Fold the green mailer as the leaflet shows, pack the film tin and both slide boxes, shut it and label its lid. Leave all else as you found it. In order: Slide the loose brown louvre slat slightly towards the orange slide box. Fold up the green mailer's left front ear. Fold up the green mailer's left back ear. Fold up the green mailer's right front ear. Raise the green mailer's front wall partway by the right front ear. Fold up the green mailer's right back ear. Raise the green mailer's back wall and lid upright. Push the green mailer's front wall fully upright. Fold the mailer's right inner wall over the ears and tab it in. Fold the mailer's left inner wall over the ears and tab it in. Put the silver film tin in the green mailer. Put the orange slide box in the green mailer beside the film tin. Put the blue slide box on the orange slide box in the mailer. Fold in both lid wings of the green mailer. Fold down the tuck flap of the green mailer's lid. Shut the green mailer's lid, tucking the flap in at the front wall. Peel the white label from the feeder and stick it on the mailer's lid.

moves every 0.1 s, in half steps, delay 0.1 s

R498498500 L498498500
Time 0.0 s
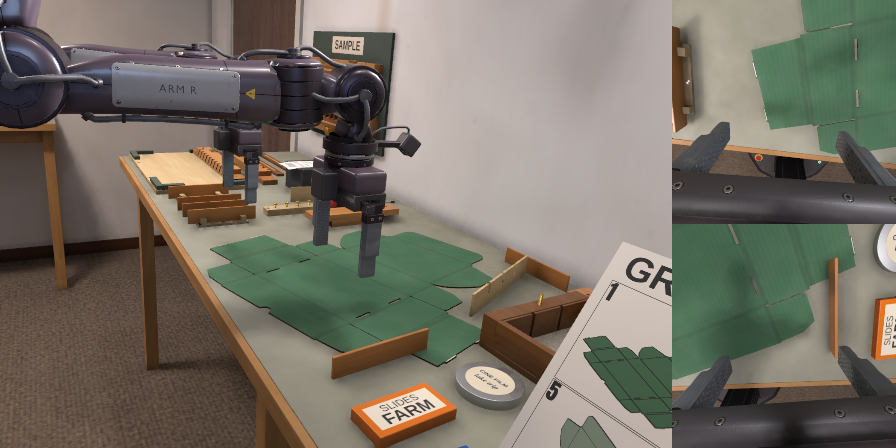C518 R504566423500600500550500413110e418510392 L456568503500600500550500413110e366510490

B500497502
B501490506
B503479512
B504469517
B505460522
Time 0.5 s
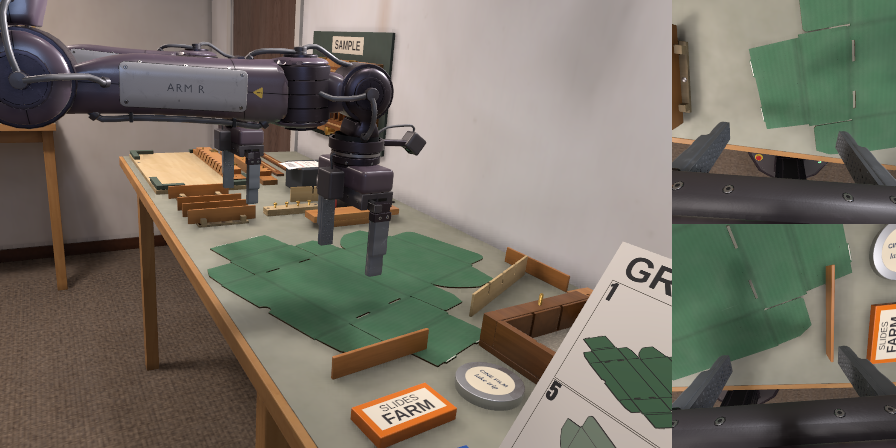C518 R507565422500600500552500415110e422510390 L457568501500600500552500415110e368510486

B506453526
B507448529
B508445532
B508444533
L498500501 B508445532
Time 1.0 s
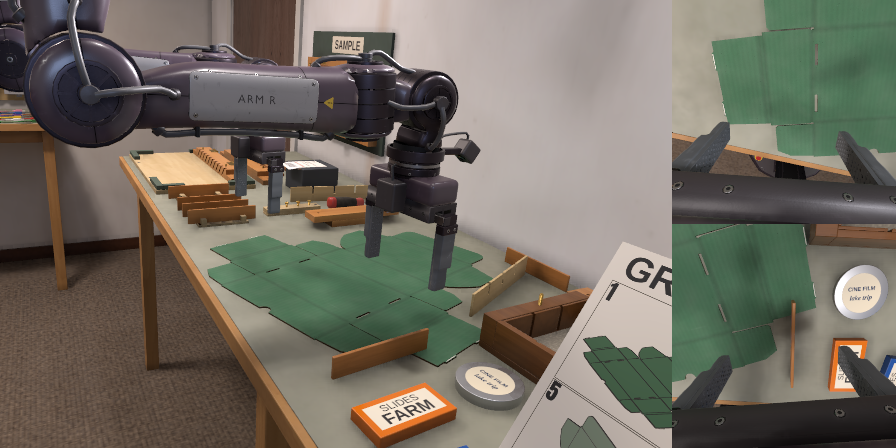C518 R526566414500600500561500421110e442510375 L467568487500600500561500421110e379510465

B507447530
B506451528
B506457525
B505465520
B503474515
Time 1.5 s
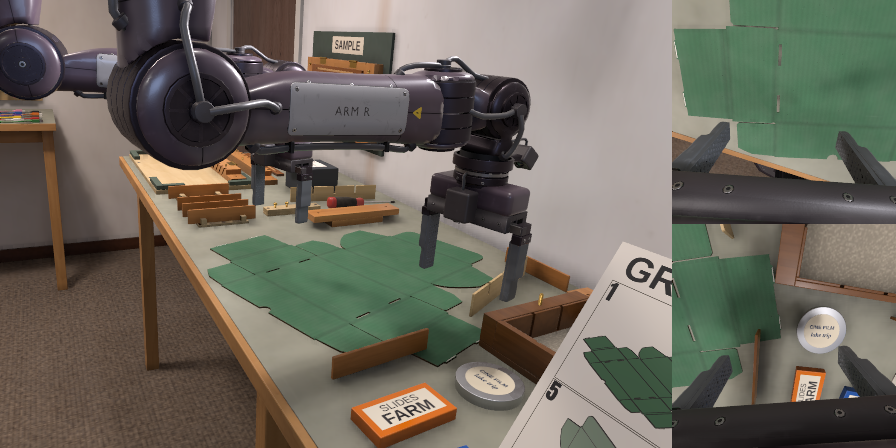C518 R544566410500600500569500428110e466510361 L478568476500600500569500428110e393510444

B501484509
B501494504
hold
hold
hold
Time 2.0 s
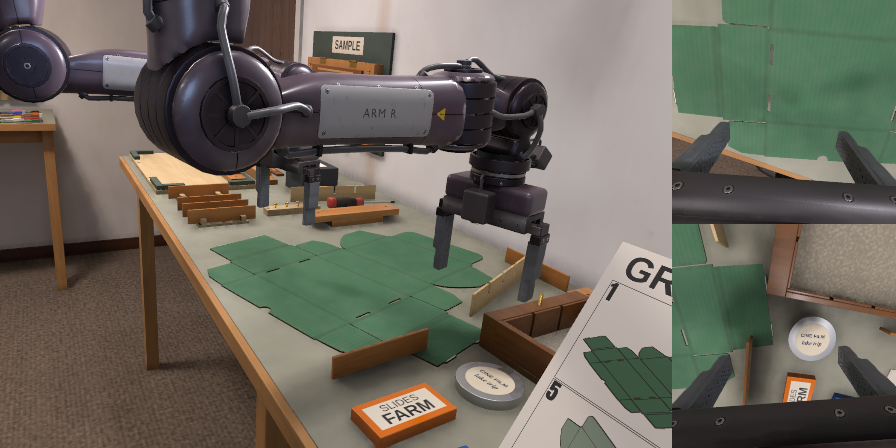C518 R548566410500600500571500430110e473510358 L480568475500600500571500430110e397510438

hold
hold
hold
hold
hold
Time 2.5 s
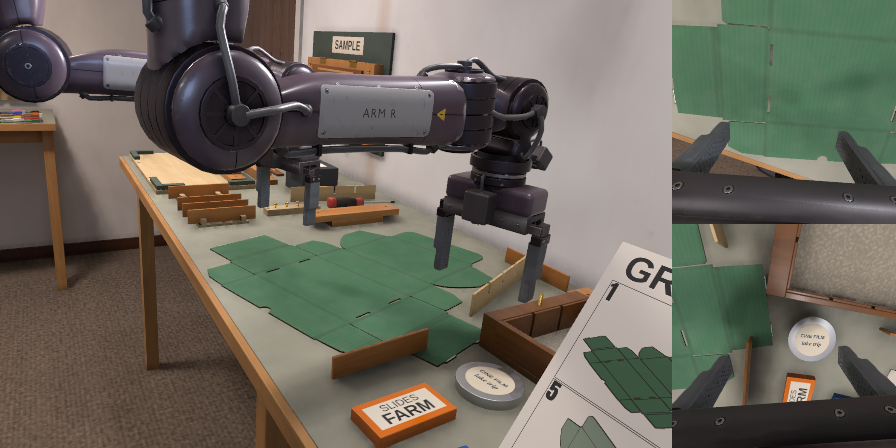C518 R548566409500600500571500430110e473510358 L480568474500600500571500430110e397510439

hold
R476510500501506494460 L473510505505500498460
R455522497502512486460 L449520509513498495460
R443524493503512484460 L438524510516498494460
R443522495503512484500 L437524512515500496460
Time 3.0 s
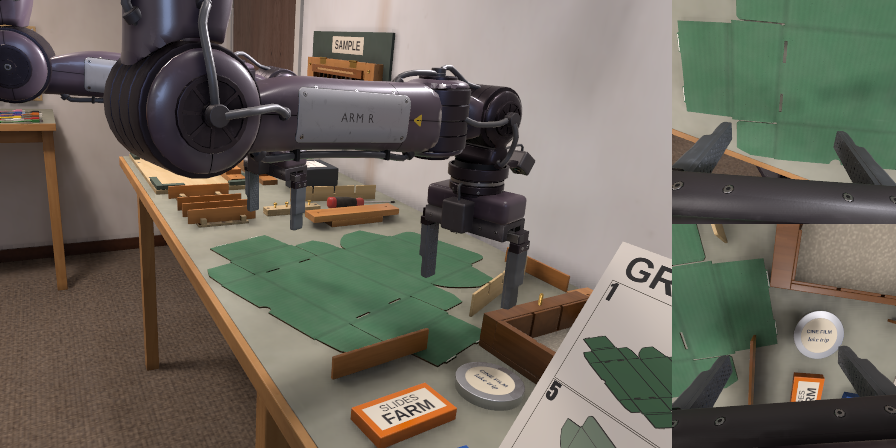C518 R542569409506600501567496426108e469510353 L474571476502600506572503430099e391510438

R446526497503514484460 L439526513515498496460
R448528498502514486460 L442526515515498496460
R450528498502512486465 L443526513515498496460
R448526498503512484500 L441524512514498493460
R447526495503514484500 L439524511514498493466
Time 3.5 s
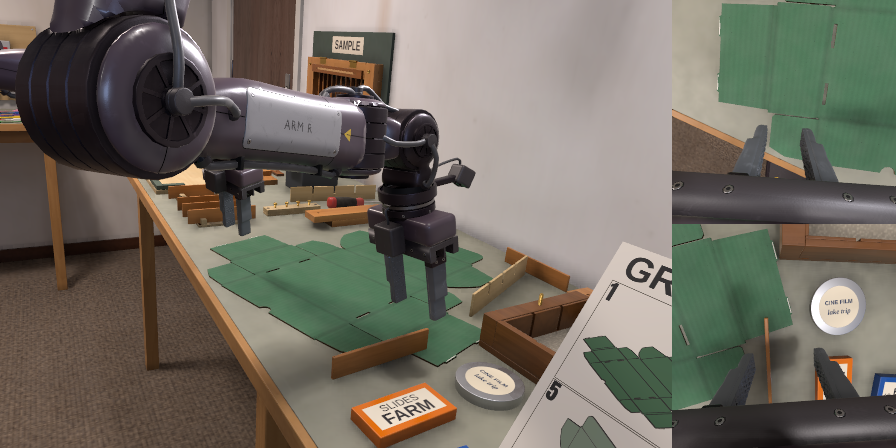C518 R528577409521598501556489418053e465508337 L458578479505598520573510432027e373508439

R450524494504512486500 L444522511515500496500
R469514496502508492500 L466514506
L488504501503500499500
R502500501500500500500
hold
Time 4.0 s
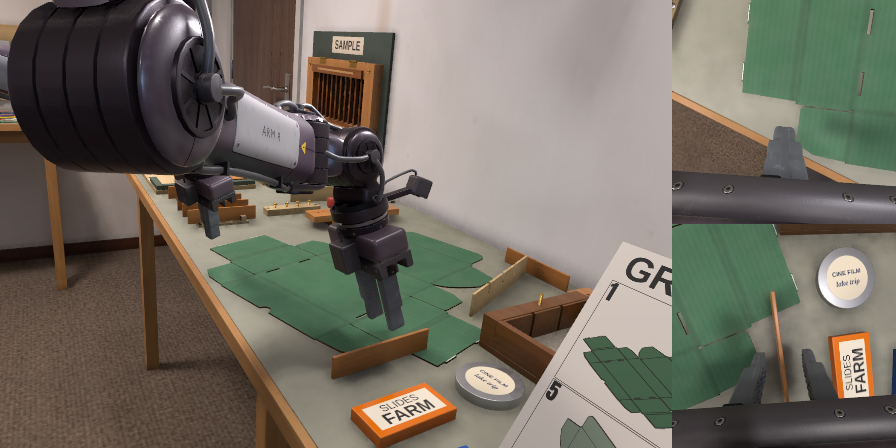C518 R519581408530596501548486414036e469506330 L448582481508596528574513434000e362505439

hold
hold
R495498497
R495496496 L497498496
L497498496
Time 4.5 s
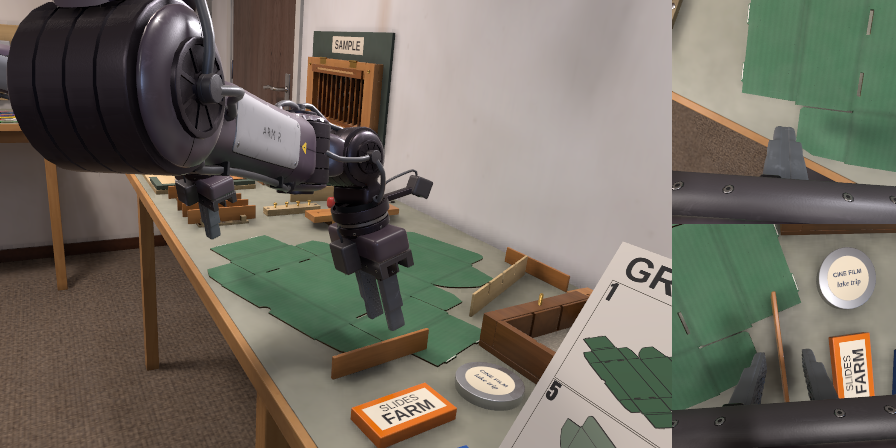C518 R519581408529596501549486414036e468506329 L448582481508596528574513434000e362505439

hold
hold
R498500499
Le493496523
Le486490549
Le487486556
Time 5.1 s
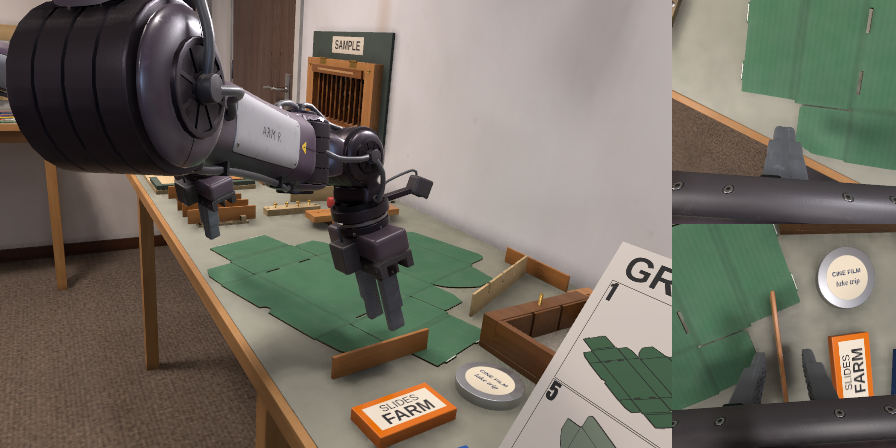C518 R519580408529596501549486414036e468505329 L448582481508596528574513434000e361504441

Le493486552
Le496486551
Le500486551
Le503486550
Le507484550
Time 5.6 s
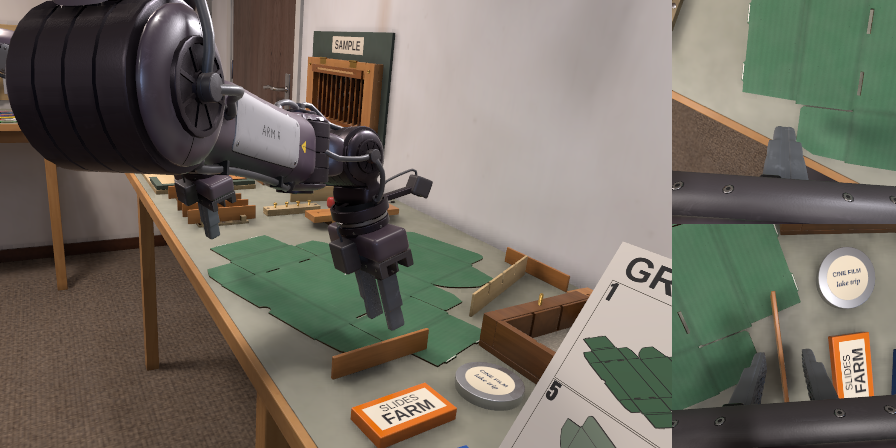C518 R519580408529596501549486414036e468505329 L448582481508596528573514433000e359500457

Le512484550
Le515482552
Le520482551
Le524480551
Le527478550
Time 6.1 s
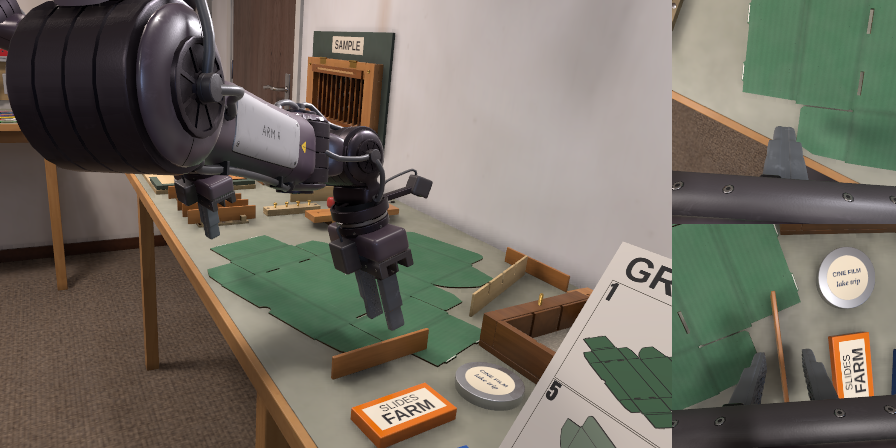C518 R519580408529596501549486414036e468505329 L448582481508596528573513433000e362495471

L500498500e532474550
Le534474549
Le537472548
Le540470547
Le541468544
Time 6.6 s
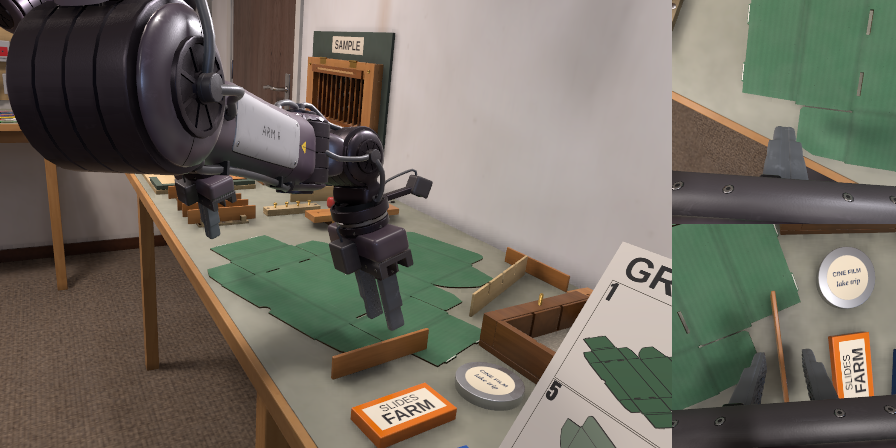C518 R519580408529596501549486414036e468505329 L448582481508596528573513433000e370488485

Le545466541
Le548464538
Le552464535
Le541472526
L498498499
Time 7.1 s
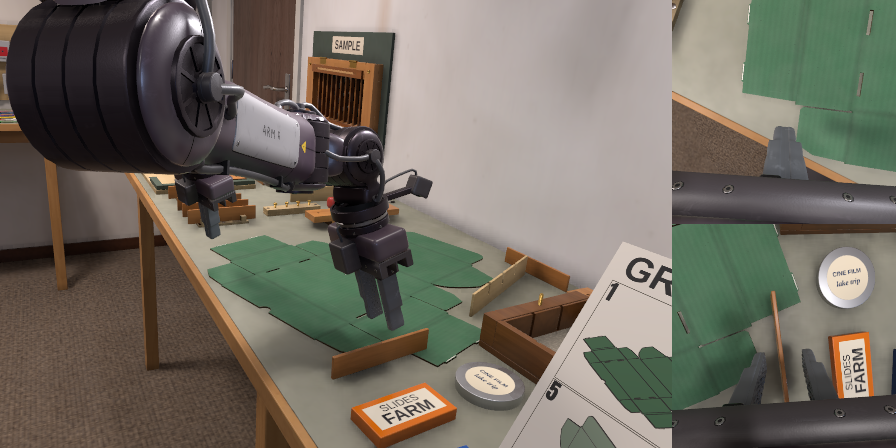C518 R519580408529596501549486414036e468505329 L448582481508596528574513434000e382478497

hold
hold
Re507498499
Re528494487
Re546490477
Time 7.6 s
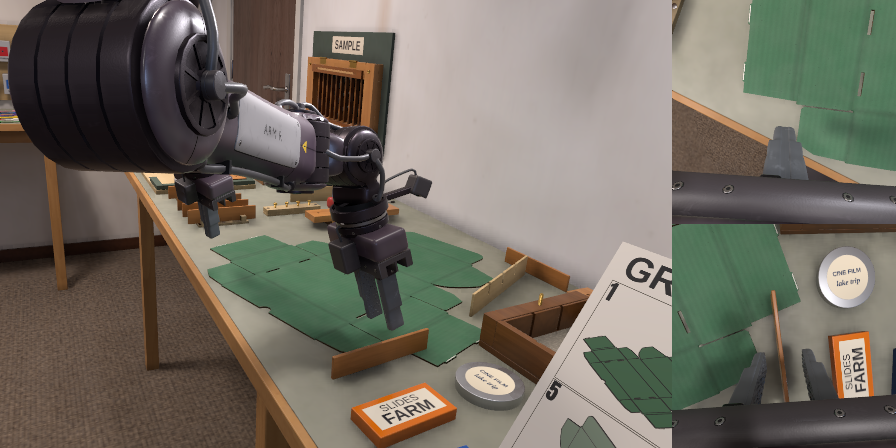C518 R519580408529596501549486414036e469505329 L448582481508596528574513434000e384476498

Re550488477
Re545486484
Re544486487
Re544488492
Re542488495
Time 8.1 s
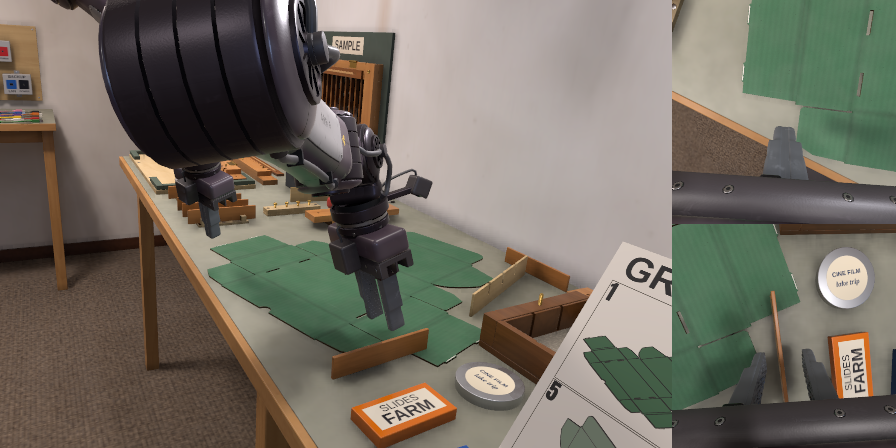C518 R519580408530596501549486414036e482501323 L448582481508596528574513433000e384476498

Re539488501
Re542488504
Re545490508
Re546488511
Re546486515
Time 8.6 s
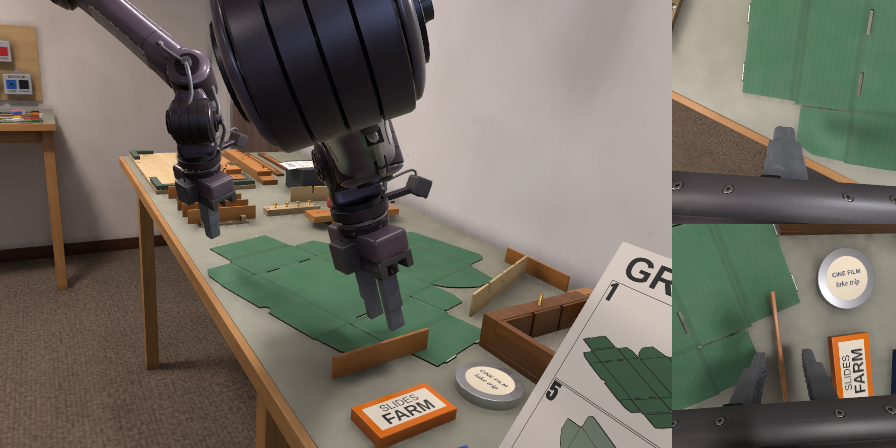C518 R519580408530596501549486414036e495497323 L448582481508596528573513433000e384476498

Re549484519
Re549484523
Re552480527
Re553478529
Re551476533
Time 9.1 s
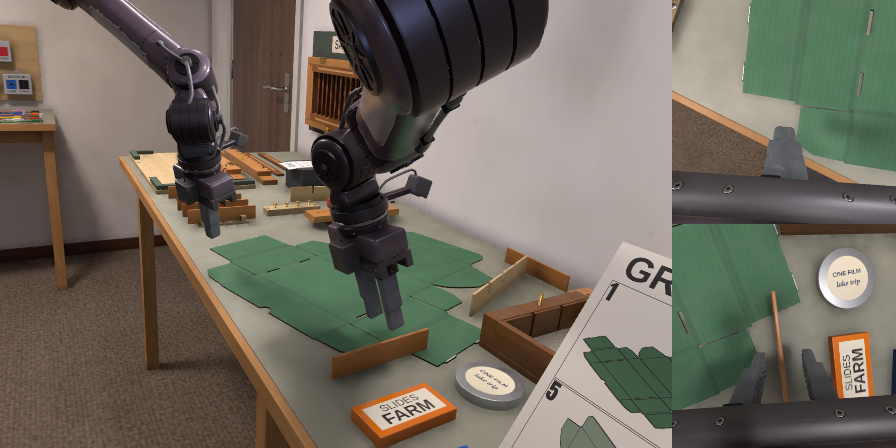C518 R519580408530596501549486414036e509492327 L448582481508596528574513433000e384476498

Re552474535
Re550470539
Re547468540
Re532478531
hold
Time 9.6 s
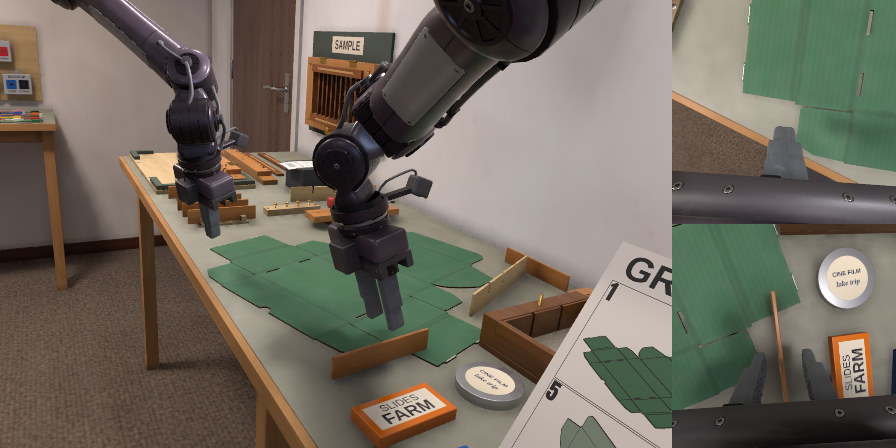C518 R519580408529596502549486414036e523484337 L448582481508596528574513433000e384476498

hold
hold
hold
R500498500
hold
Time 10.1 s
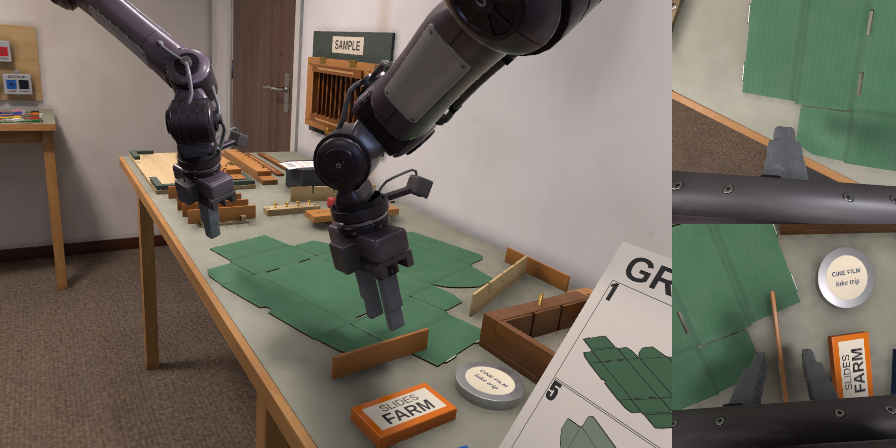C518 R519580408529596501549486414036e525483338 L448582481508596528574513433000e384476498

hold
Re500508500 Le504506502
Re501514498 Le501510503
Re501516498 Le498514504
Re502516501 Le498514504
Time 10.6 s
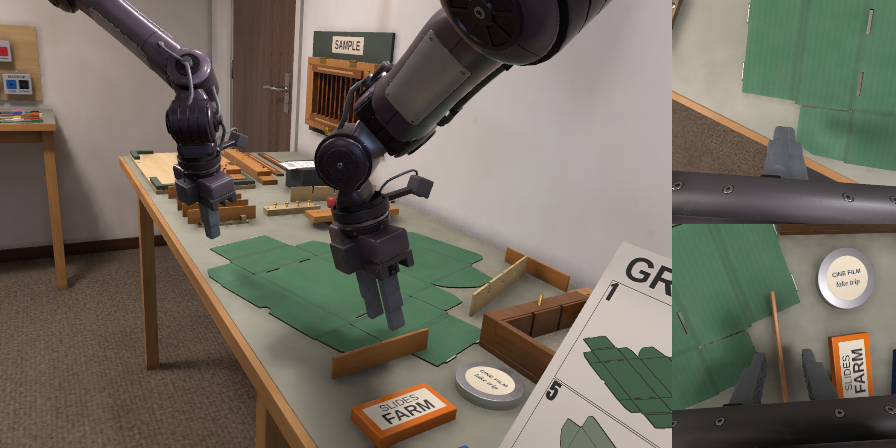C518 R519580408529596501549486414036e525484338 L448582481508596528573513433000e384477498

Re502520501 Le498516504
Re500522500 Le498518504
R498498499e500524500 Le498520504
Re502526501 Le498522504
Re501528503 L498498499e498524504
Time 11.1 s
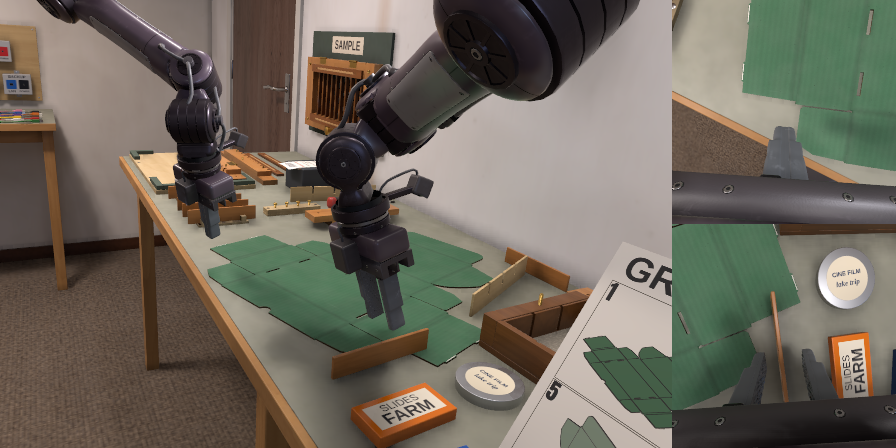C518 R519580408529596502549487414036e525490337 L448582481508596528574513433000e383482499

Re500530504 Le501524503
Re500530504 Le501524503
Re501530507 Le503524504
Re503530508 Le503524504
Re503530508 Le505524504
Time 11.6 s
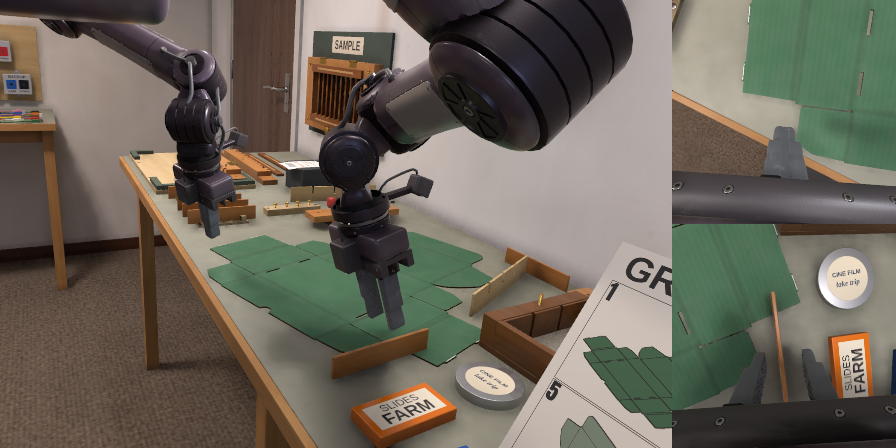C518 R519580408529596502549487414036e526497337 L448582481508596528573513433000e382488500

Re506526512 Le505524503
Re520508518 Le505522503
Re534488527 Le505520503
Re537480529 Le505518503
Re530480525 Le505516503
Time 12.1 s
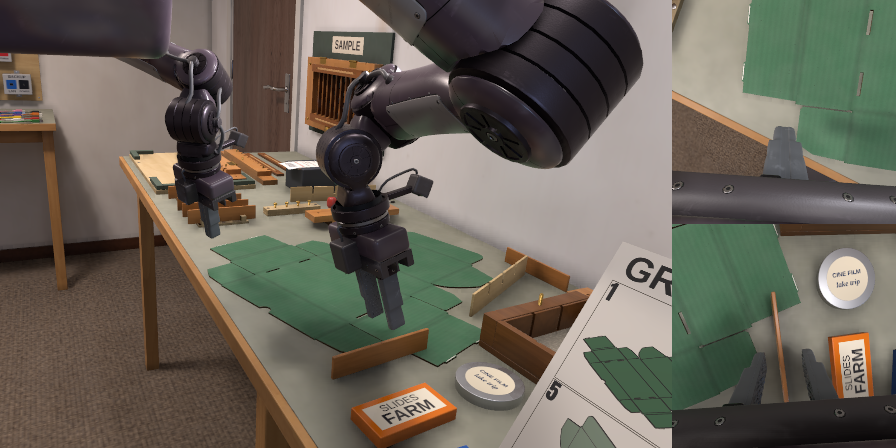C518 R519580408529596502549487414036e530501341 L448582481508596528574513433000e382494501

Re524484520 Le505514503
Re516490517
hold
R498500499e507494508 Le504508500
Re507496508
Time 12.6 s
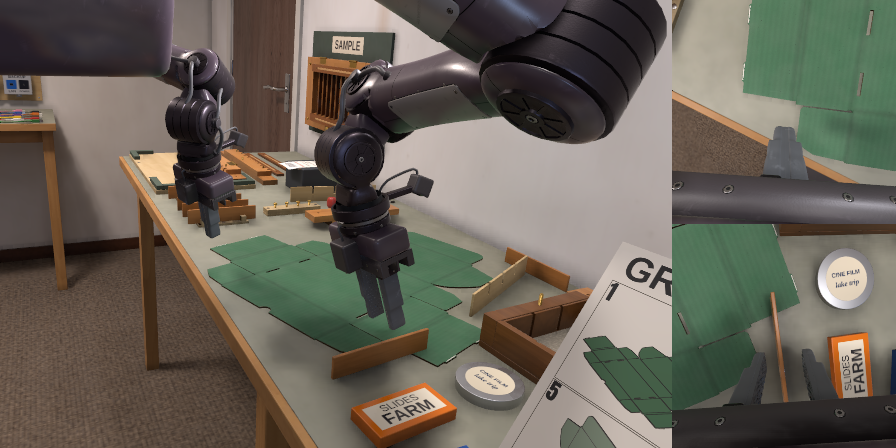C518 R519580408529596501549486414036e535497345 L448582481508596528574513433000e382497502

hold
L498500499
hold
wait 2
R498524499512496512500
R500544500521494521500
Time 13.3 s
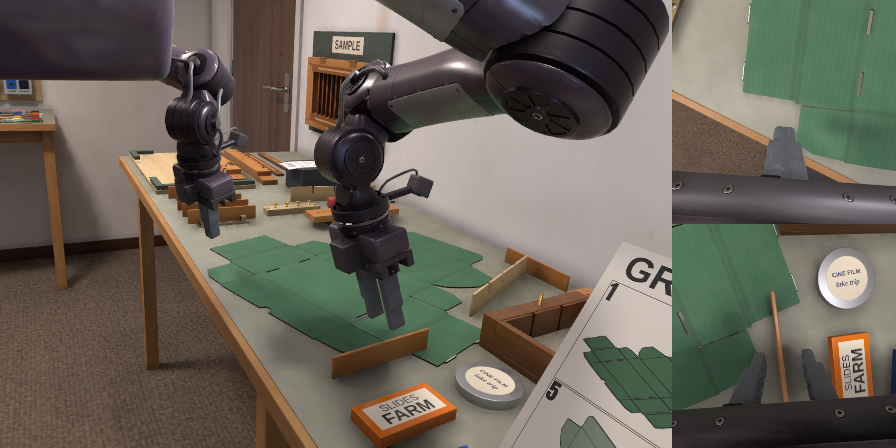C518 R519580408529596501549486414036e536497346 L448582481508596528573513433000e382498502

R506542496516494514500
R503534499
R498532499
R497530501
R498518499
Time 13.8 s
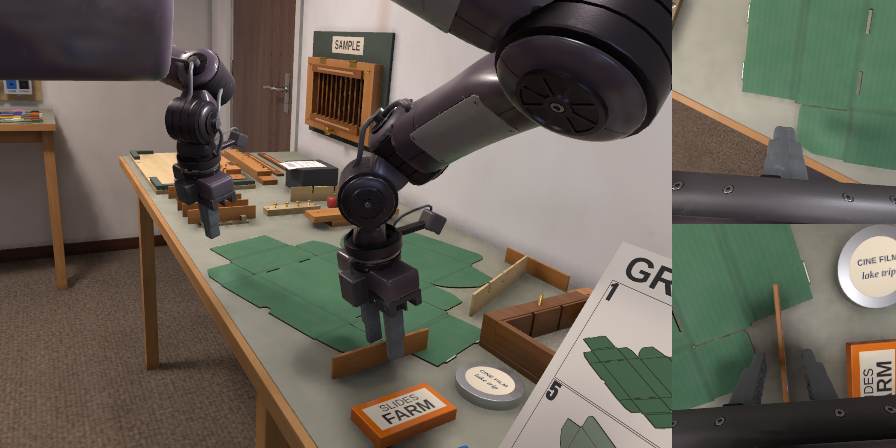C518 R520591408519597512553500415036e534495334 L448582481508596528573513433000e382498502

hold
hold
R499500497502500501464
hold
hold
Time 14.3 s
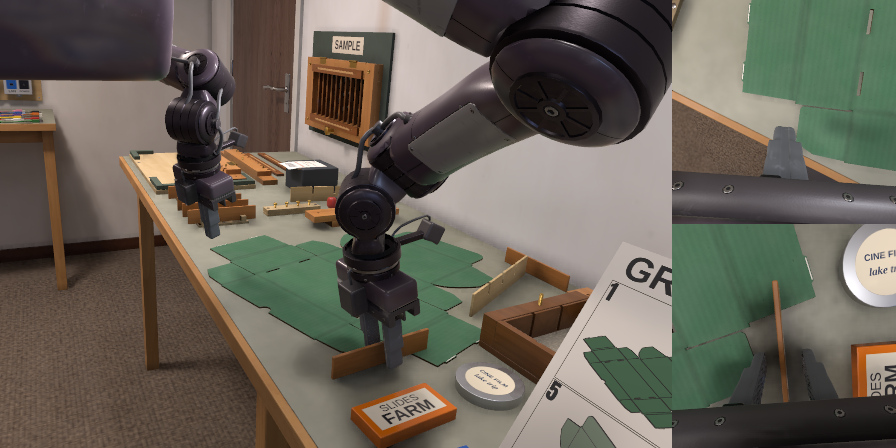C518 R520593408519597512553500415036e534495334 L448582481508596528573513433000e382498502

hold
hold
hold
hold
hold
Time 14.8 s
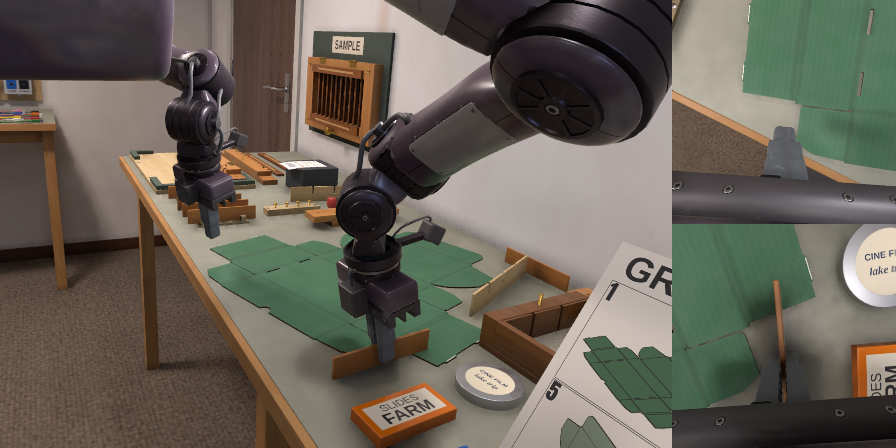C518 R520594408519597512553501415004e534495334 L448582481508596528573513433000e382498502

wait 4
R499498502
hold
hold
R498500499
hold
hold
R498494499
R497488496
R491488482
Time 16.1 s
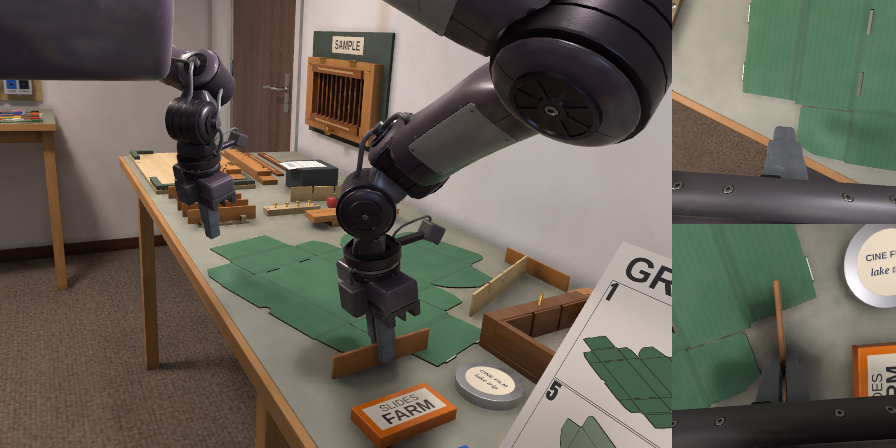C518 R520593408519597512553501415004e534495334 L448582481508596528573513433000e382498502

R480492466499500502500
R475500459
R478506463497500501500
R486510478
R495510491e503498504
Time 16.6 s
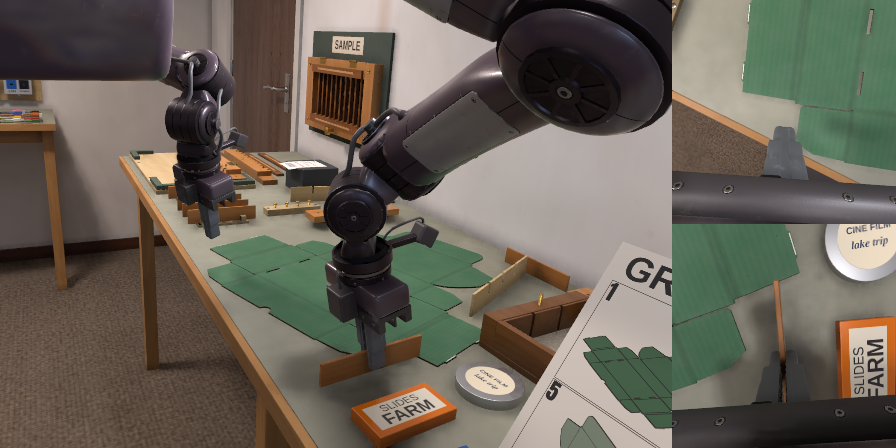C518 R515592400518598511553500415004e533493328 L448582481508596528573513433000e382498502

R498508499
R498504499500500500526
R498500499
hold
hold
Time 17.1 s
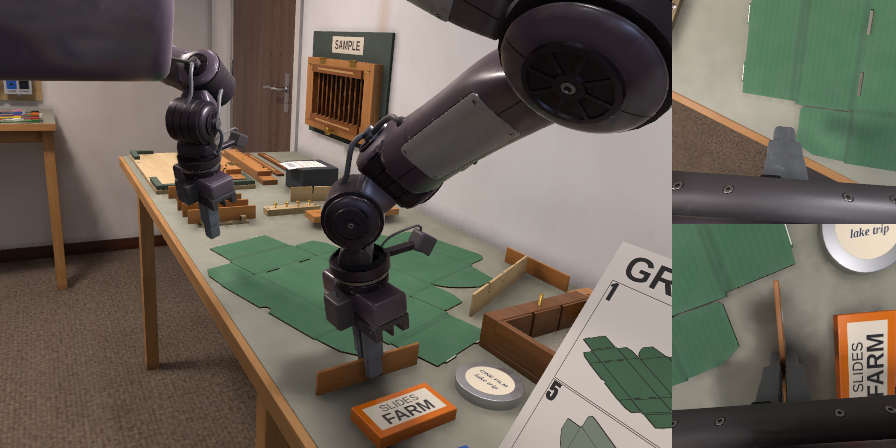C518 R515594399517598511553500415004e533493329 L448582481508596528573513433000e382498502

hold
hold
hold
hold
R496480498
R496458498
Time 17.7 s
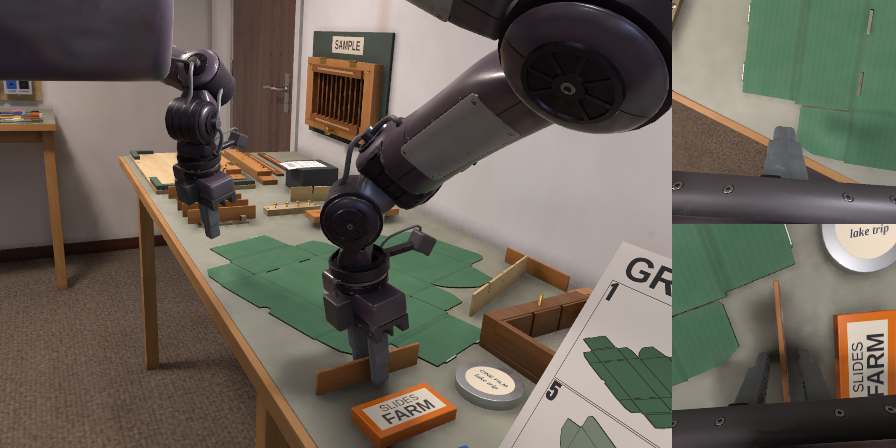C518 R515594399518598511553500415030e533493329 L448582481508596528573513433000e382498502

R498440499
R500438504500498500470
R499460530504480500500
R495488553509460500500
R494500564511452501500
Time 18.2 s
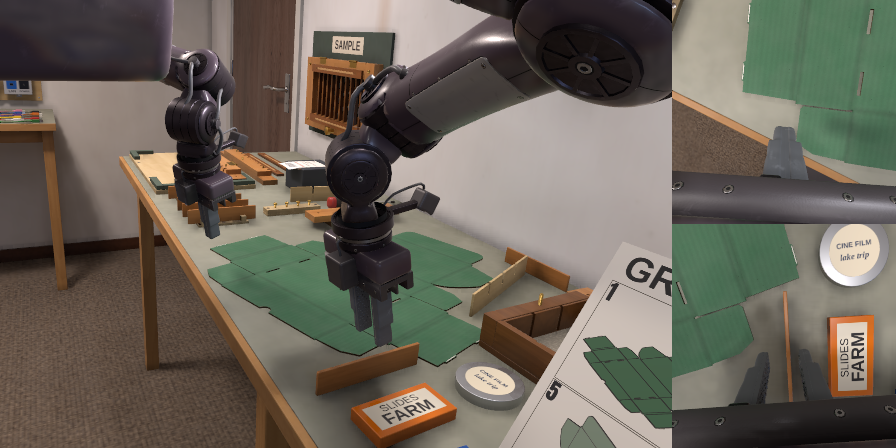C518 R515581402517598514558501418030e534489328 L448582481508596528573513433000e382498502

R493502567511450501500
R493502565512452499500
R493500565512452499500e509504528 L498502499498500504500
R493500565511452501500 L501514503483500516500e538484509
R493500565511450501500 L503530504471498528500e563470516
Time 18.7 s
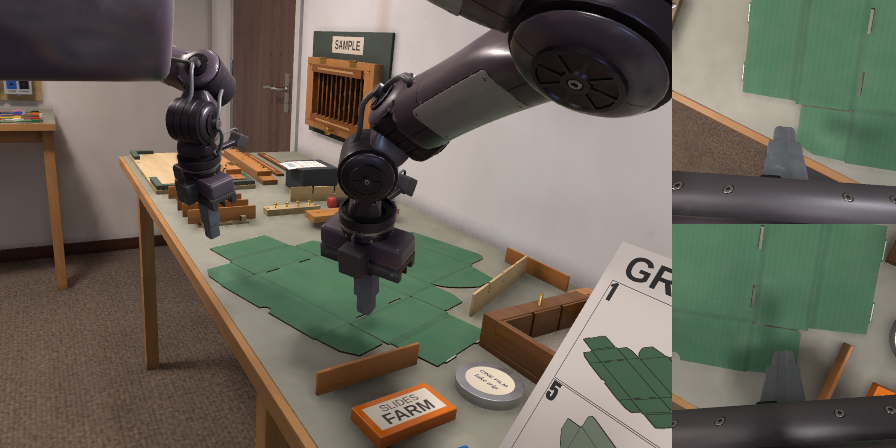C518 R513582420507596529588508453000e536491333 L448582481507596527573514433000e383498502

R494502564512450499500 L505548504475498526500e564478510
R495500566512452499500 L502560501484500515500e542498500
R492500565511452501500 L497538501
R490498564511450501500 L494512499
R491500562510450498500 L496500498500500500500
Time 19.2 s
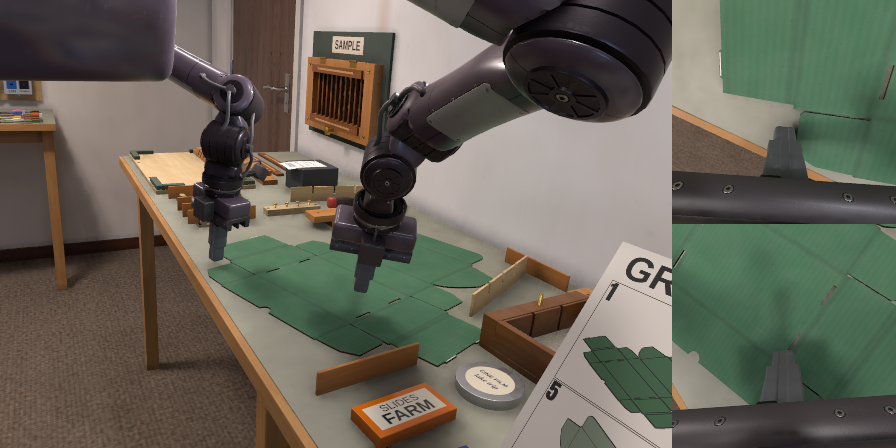C518 R512583439491592538599510499000e538493344 L449594482490599510571514431000e395495504

R494500564510452498500
R493502565511452501500
R493502565511452501500
R494506564512452499500
R493512561510454498500
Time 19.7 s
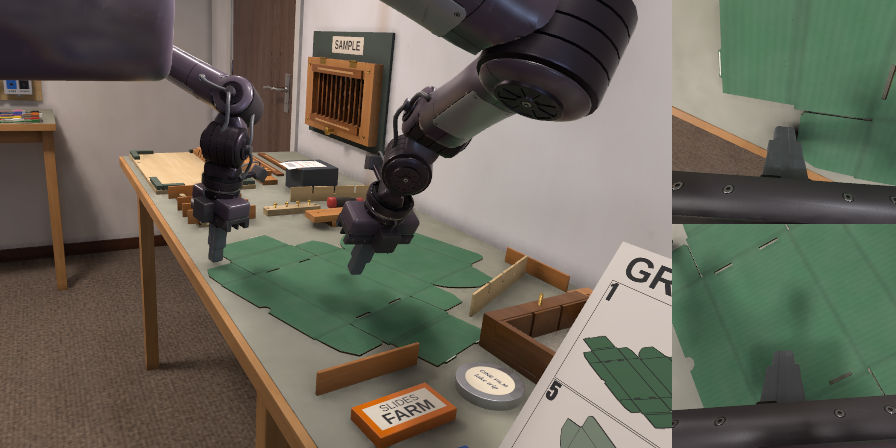C518 R510583457473588538589508545000e538495361 L449594482490599510571514431000e395495504

R496534542507468499500
R497552521504484500500
R498548504502494501500e484514530
R499532497
R499522497501500498500
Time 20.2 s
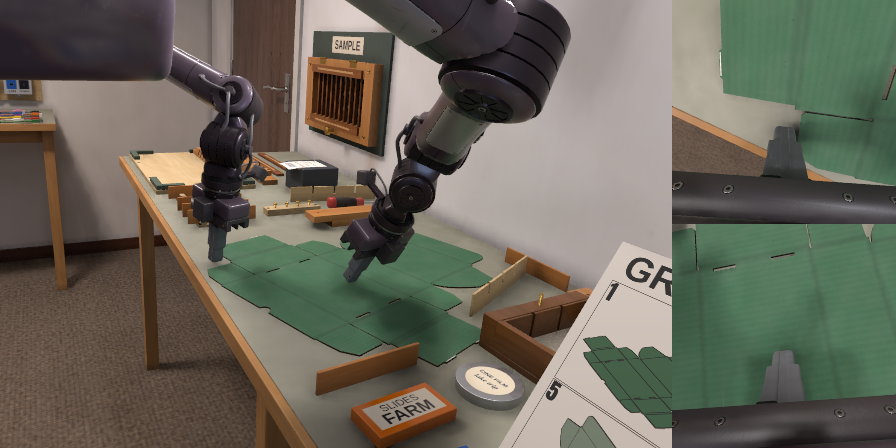C518 R510593467463586535575505566000e533498376 L449594482490599510571514431000e395495504

R497522496
R497524496
hold
hold
hold
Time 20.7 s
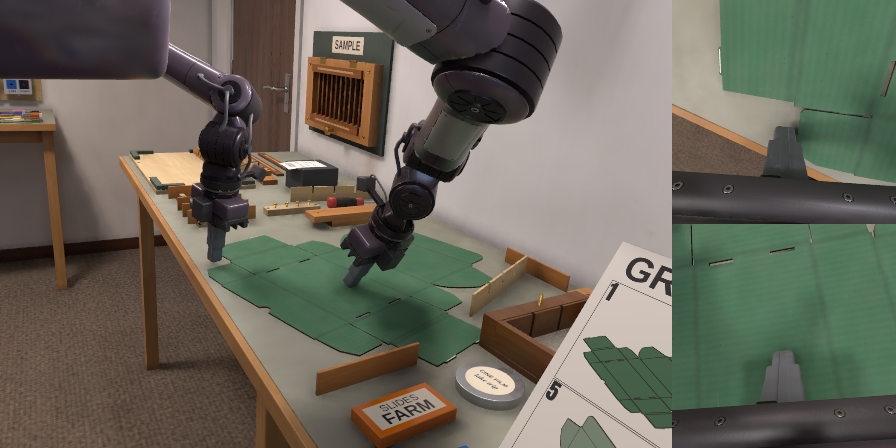C518 R510594467463586536574504567000e533499377 L448594482490599510571514431000e395495503

hold
hold
L501498503
L502500505
hold
hold
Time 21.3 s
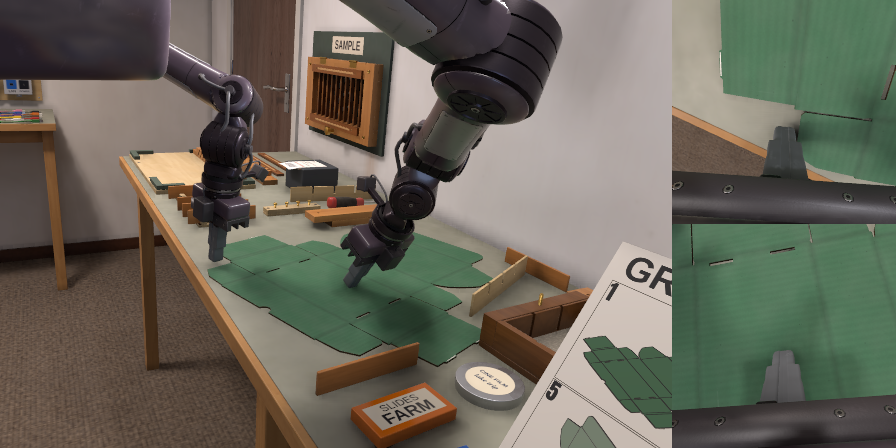C518 R510594467463586536574504567000e533499377 L449594482490599510571514431000e395495503

hold
L498510495
L497518492
L498514495
R495524497 L504502497
R492524498 L509500495
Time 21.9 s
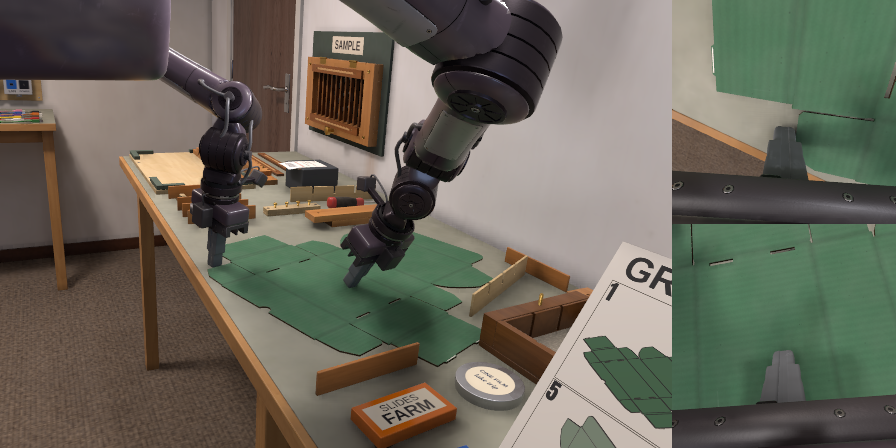C518 R510594467463586535574504567000e533499377 L449596481490599510571514431000e396496503

R491524500 L513500495
L512498497
L514494498
L514486498
L514480498497500496500
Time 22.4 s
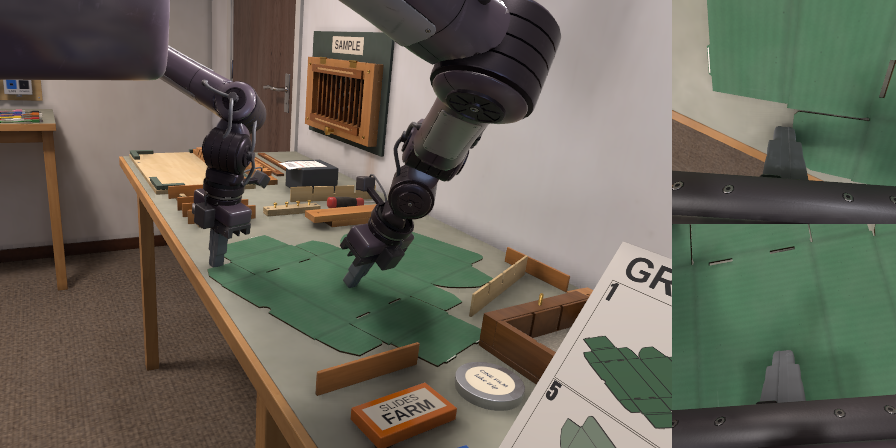C518 R510595467464586535574504567000e533499377 L449596481489599510571515431000e398497502

L514474498
L516468494e509478509
L522462491e521466512
L527458484e528464511
R492524498 L535458477496498494500e530466507
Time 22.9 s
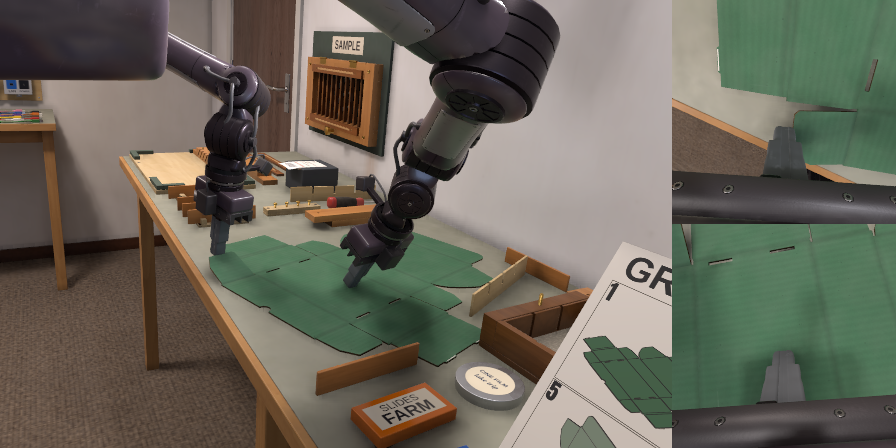C518 R510595467464586535574504567000e533499377 L451589480488599510571515431000e400492504

R495524497 L541466469494498490500e529468505
L549482461493500488500e530476501
R497524496 L557496454491500487500e529494496
L553510454490500489500e524512491
L548516454490500489500e523516489
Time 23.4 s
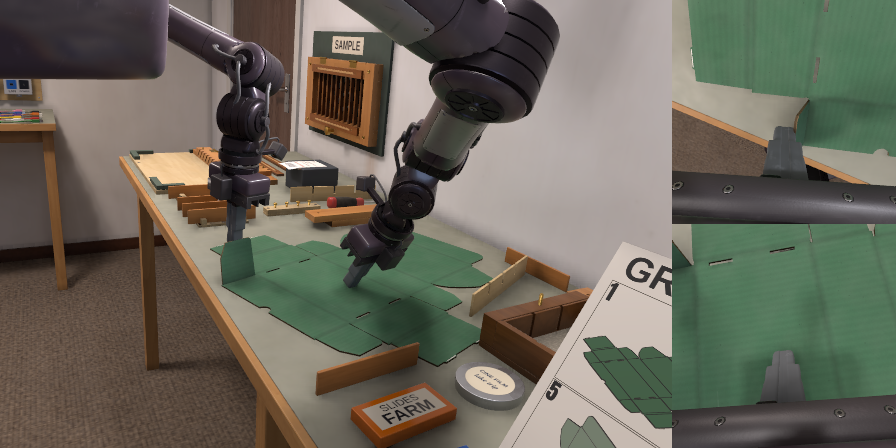C518 R510594467463586535574504567000e533499377 L461582471494600504571507430000e408485505

L541526460e530522483
L536538466e532536475
L526548473
L517550484
L508534493
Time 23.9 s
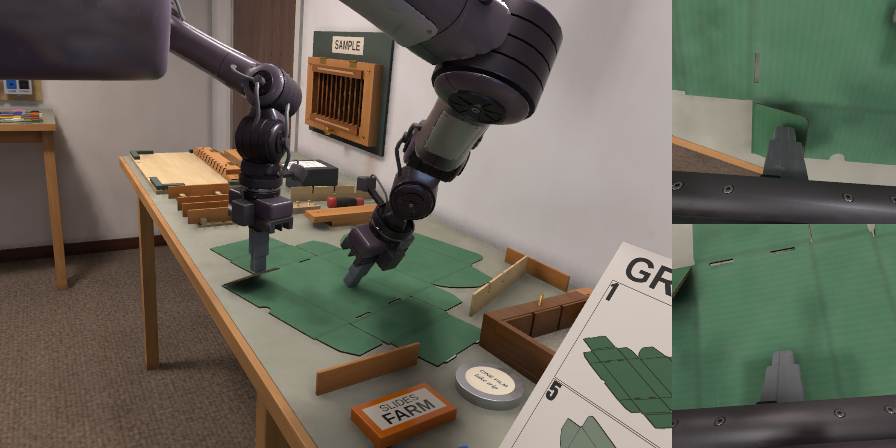C518 R510594467463586535574504567000e533499377 L471590461499600500572501430000e416493499

hold
L492480507
L483452516e482466525
L476440526e472454531
L471442533e465460528
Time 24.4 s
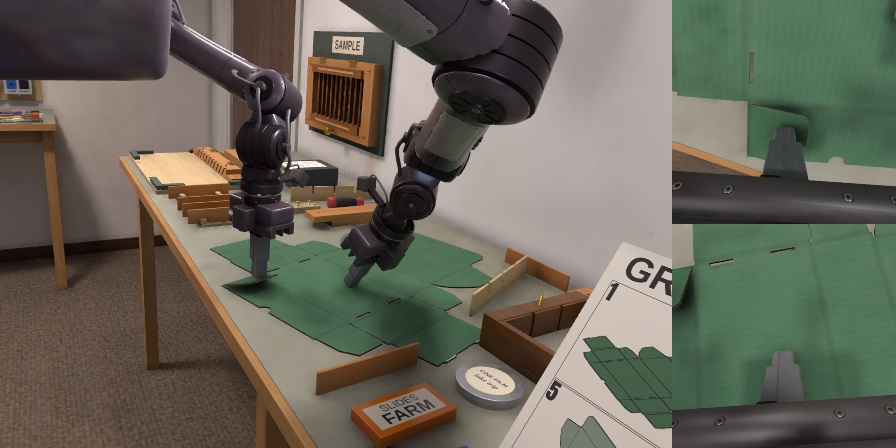C518 R510594467463586536574504567000e533499377 L471589461500600500572500430000e415492500

L478444536e464464525
L494446541e475464519
L510464562501500503500
L523486584505500504500
L526496594505500504500
